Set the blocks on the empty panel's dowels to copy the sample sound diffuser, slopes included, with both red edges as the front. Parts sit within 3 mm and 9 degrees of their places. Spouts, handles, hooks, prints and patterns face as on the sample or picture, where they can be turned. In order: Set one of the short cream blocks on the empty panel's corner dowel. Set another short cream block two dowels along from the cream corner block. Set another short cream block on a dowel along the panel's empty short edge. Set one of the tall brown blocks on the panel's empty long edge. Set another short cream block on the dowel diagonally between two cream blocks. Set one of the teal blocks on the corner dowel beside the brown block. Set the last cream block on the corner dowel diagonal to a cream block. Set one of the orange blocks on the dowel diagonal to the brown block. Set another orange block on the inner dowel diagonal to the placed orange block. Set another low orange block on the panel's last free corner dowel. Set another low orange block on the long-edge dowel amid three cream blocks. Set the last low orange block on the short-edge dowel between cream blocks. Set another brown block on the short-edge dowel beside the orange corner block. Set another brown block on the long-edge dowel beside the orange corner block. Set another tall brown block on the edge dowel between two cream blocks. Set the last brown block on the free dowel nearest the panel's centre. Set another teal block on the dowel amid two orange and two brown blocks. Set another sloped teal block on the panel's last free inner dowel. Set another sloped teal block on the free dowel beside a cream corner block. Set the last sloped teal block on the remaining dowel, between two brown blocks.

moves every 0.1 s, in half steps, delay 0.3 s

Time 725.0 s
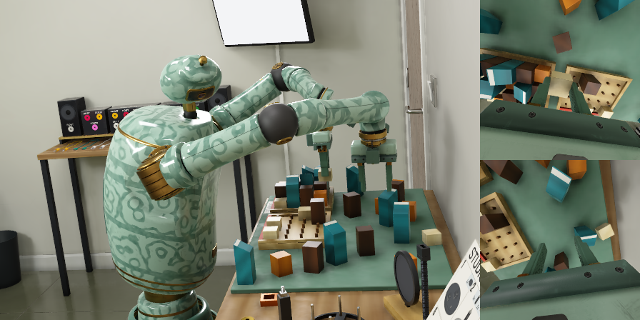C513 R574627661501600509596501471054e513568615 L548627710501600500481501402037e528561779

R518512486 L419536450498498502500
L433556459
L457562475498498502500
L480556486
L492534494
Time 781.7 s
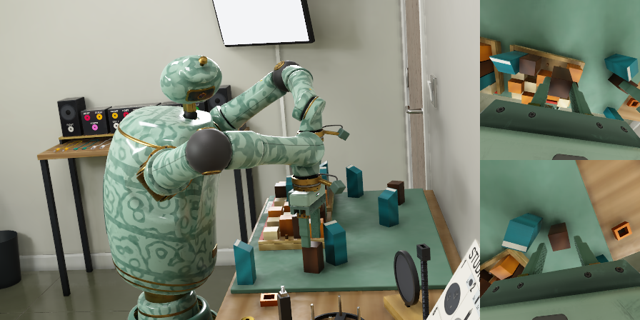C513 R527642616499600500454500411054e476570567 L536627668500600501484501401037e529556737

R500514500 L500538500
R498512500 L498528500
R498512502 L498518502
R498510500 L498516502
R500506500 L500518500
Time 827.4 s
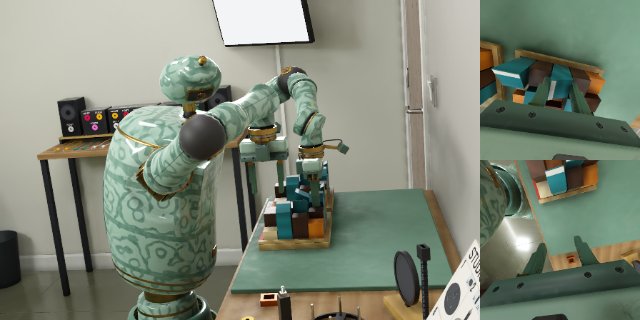C513 R504614635499600500599501483054e474563569 L537638677501600500484500401037e533562746

hold
L498494502
L498474502500502500500
L500450502500506500500
L502430504500516500500
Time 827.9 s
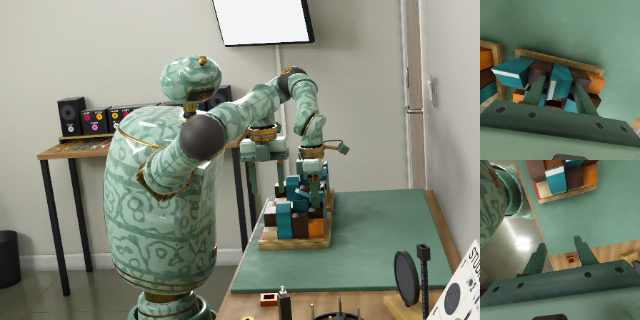C513 R504614635499600500599501483054e474563569 L537638677500600501484501401054e533562746

L506416508500526500500
L512412516500532500500
L518414522500534500500
L529422533502534500500
L537434543502532500500
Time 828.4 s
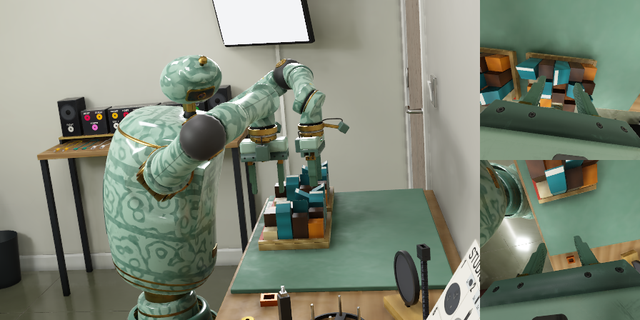C513 R505614635499600500599501483054e474563569 L538621679501600500469500405054e530556749

L547456555500532500500
L555476563500532500500
L557494567502532500500
L555506563502530500500
L543516549502524500500
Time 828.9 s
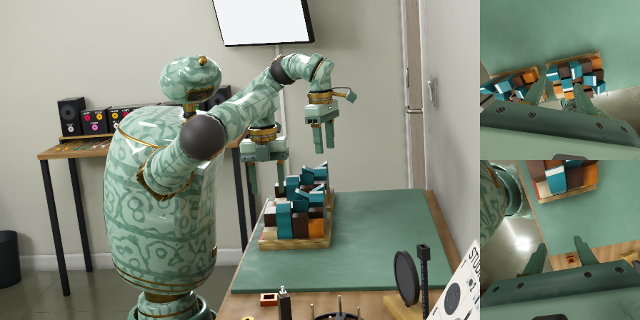C513 R504614635499600500599501483054e474563569 L548604690501600500441500420054e528553759

L527520533502516500500
L512514516
L502504504500502498500
hold
L498498500
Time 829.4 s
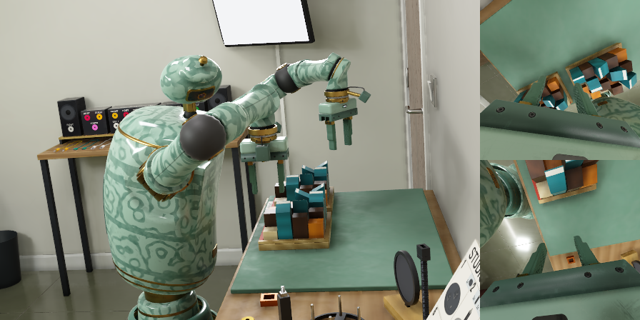C513 R505614635499600500599501483054e474563569 L560607704500600500424500435054e531561769

hold
hold
hold
hold
hold
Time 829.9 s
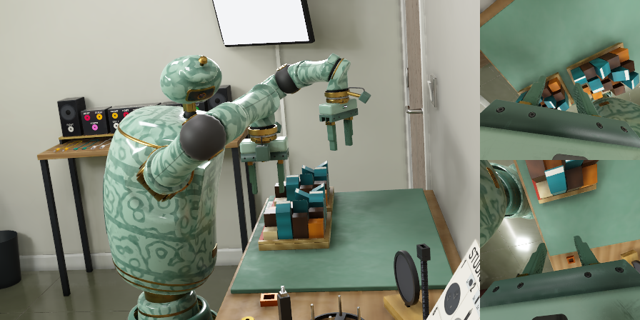C513 R505614635499600500599501483054e474563569 L560607704501600500424501435054e531562770

hold
hold
hold
hold
hold
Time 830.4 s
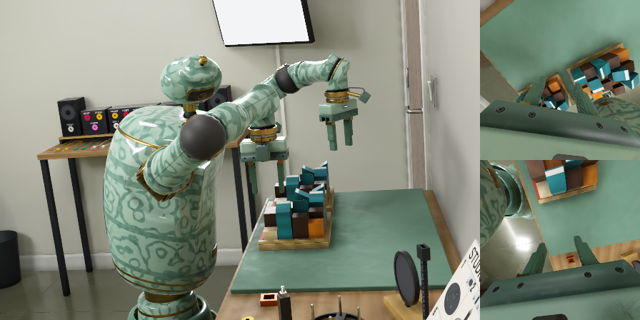C513 R505614635499600500599501483054e474563569 L560607704501600500424501435054e531562769

done
